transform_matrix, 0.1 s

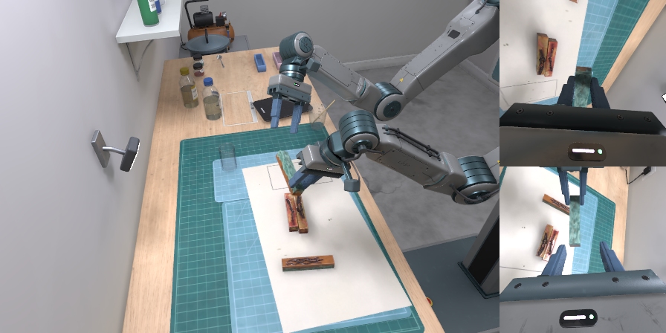R 759 -92 1190, 34 63 -70, 83 15 53, 55. L 763 49 1118, 48 -30 -83, 88 10 47, 25. Camera 959 630 1714, -10 -75 -66, -98 20 -7
right matrix: -0.443 0.832 0.335 0.759 0.762 0.152 0.629 -0.092 0.472 0.534 -0.701 1.190; gripper: 0.055
left matrix: 0.059 0.877 0.478 0.763 0.950 0.098 -0.297 0.049 -0.307 0.471 -0.827 1.118; gripper: 0.025

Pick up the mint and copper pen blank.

right matrix: -0.443 0.831 0.335 0.759 0.762 0.152 0.629 -0.092 0.472 0.534 -0.701 1.190
left matrix: 0.054 0.831 0.554 0.768 0.938 0.147 -0.313 0.052 -0.342 0.537 -0.772 1.135; gripper: 0.000
